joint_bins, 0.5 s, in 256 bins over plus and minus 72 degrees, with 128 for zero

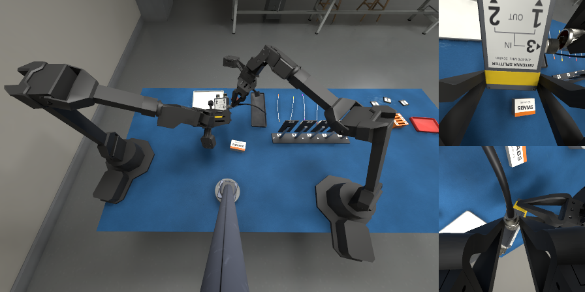R joints 54 38 44 26 87 -19, 319 38 193, -25 40 -88, -92 20 35, 19. L joints 74 3 115 -51 40 -68, 281 80 136, 61 -32 -72, -5 -93 37, 60. Camera -99 12 647, 43 9 -90, 20 -98 0

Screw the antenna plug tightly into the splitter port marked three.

120 137 122 154 137 143 56 128 128 128 128 128 128 212
